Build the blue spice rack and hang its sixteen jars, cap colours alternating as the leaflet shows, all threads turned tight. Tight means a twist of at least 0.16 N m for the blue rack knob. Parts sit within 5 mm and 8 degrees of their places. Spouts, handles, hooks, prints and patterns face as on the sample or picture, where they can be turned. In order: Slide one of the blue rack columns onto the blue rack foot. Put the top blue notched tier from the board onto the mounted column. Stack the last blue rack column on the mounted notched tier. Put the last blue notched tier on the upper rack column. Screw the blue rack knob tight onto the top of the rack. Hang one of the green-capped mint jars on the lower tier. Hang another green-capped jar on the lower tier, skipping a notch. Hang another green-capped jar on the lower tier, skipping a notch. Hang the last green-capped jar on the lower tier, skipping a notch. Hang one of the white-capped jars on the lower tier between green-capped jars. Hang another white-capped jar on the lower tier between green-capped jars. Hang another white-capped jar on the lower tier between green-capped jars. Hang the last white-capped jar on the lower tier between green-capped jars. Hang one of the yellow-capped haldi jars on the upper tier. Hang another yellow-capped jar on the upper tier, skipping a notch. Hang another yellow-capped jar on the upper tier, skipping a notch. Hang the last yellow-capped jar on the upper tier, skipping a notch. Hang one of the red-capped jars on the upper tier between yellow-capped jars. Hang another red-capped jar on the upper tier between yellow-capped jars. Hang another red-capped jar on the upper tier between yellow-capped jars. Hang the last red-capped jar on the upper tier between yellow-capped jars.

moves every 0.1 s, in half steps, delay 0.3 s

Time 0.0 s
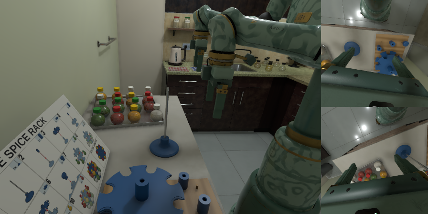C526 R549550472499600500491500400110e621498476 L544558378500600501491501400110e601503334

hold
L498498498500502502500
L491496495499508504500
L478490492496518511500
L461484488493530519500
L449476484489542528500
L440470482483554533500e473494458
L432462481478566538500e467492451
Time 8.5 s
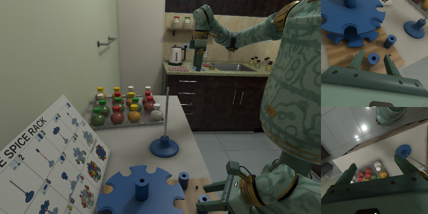C526 R549550472500600500491500400110e602522512 L537617346434564538550500587058e591542266

hold
L502502500
L502500500500500500460
L500500500500500500460
L500500500500500500460
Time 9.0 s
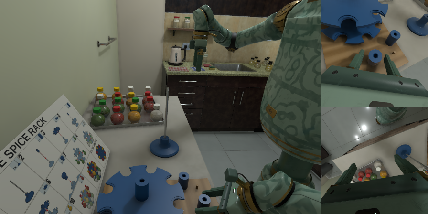C526 R549550472500600500491500400110e602522512 L537620346434564538550500587058e592544268

L500500500500500500490
L500500500500500500490
L500500500500500500490
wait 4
L500486500
L500468500
L500442500500498500500
L500420502500494500500
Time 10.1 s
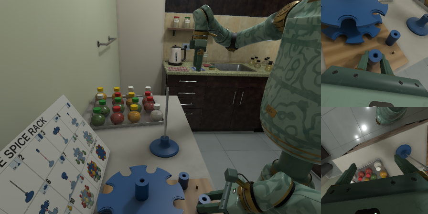C526 R549550472500600500491500400110e602523512 L537620346434564538550500587031e592543267

L496404513500492500500
L492400524500492500500
L486402539500492500500
L482410552500494502500
L477420567
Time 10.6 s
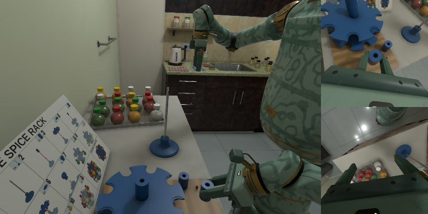C526 R549550472500600500491500400110e602523512 L536601348432565535546500589031e589537263

L474430575500500500500
L471436582
L472438584500502500500
L472438584e437512582
L472438584500502500500e437506586
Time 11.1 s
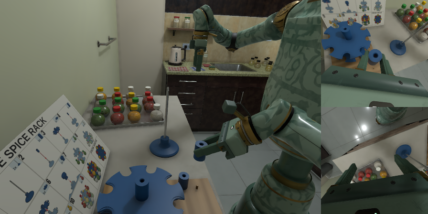C526 R549550472500600500491500400110e602523512 L531581361431564533543500590031e580541272

L472438584
L472440584500504500500
L471438582
L471438582
L472440584502502502500
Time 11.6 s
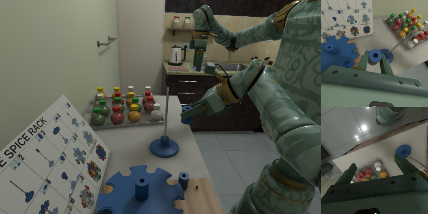C526 R549550472500600500491500400110e602523512 L523565384432565534545500589031e564545295

L472446586
L472462584
L473482580
L480498562
L486506539
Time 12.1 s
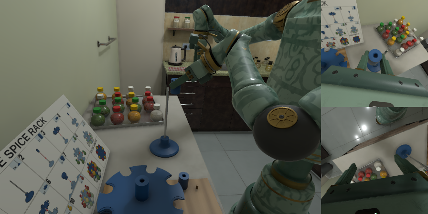C526 R549550472500600500491500400110e602522512 L515548409432564535547500589031e552537324

L494506515
L498502502500500500500
hold
hold
hold
